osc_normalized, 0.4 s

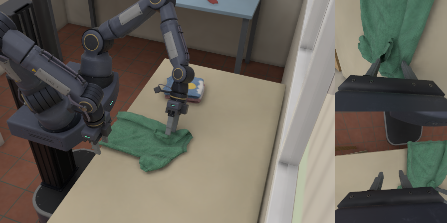R 309 -257 107, 0 9 -100, 1 100 9, 44. L 484 -31 36, -1 -54 -84, 2 84 -54, 59. Base. Camera 802 -975 996, -25 71 -65, 94 35 2

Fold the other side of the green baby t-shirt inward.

[0.000, 0.000, 0.000, 0.000, 0.000, 0.000, 0.20, 0.003, -0.062, -0.024, 0.306, -0.008, -0.002, -0.27, 0.000, 0.000, 0.000]
